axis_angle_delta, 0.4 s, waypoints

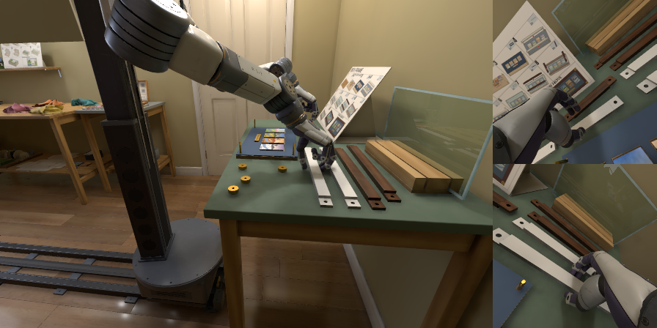R 519 -323 817, 0 0 -100, 98 -20 0, 32, tips 15 23 124, 24 70 125, 6 70 125, -10 41 65, -22 39 60. L 590 4 873, 0 2 -100, -97 24 1, 32, tips 15 -23 124, 24 -70 126, 6 -70 125, -10 -41 66, -21 -39 59. Base. Camera 299 -889 1078, 5 92 -40, 100 -6 -3

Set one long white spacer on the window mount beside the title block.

right gripper: 3.2; thumb: 0.0 0.0 0.0; index: 0.0 0.0 0.0; middle: 0.0 0.0 0.0; ring: 0.0 0.0 -0.1; little: 0.0 0.0 0.0
left position: 0.3 -0.1 -1.6; rotation: -0.48 -0.12 0.87 2.9; thumb: 0.0 0.0 0.1; ring: 0.0 0.0 0.0; little: 0.1 0.0 -0.1
